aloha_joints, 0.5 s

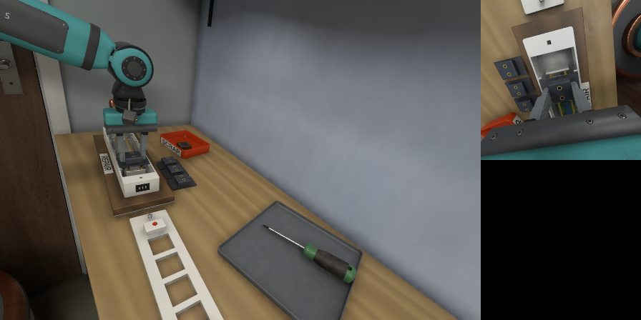R joints -14 -5 113 0 72 -88, 576 127 88, 0 0 -100, -98 -21 0, 39. Camera 584 -435 389, 43 78 -45, 90 -39 19
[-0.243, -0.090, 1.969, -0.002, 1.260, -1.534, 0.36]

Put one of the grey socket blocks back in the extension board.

[-0.242, -0.087, 1.977, -0.002, 1.249, -1.533, 0.48]
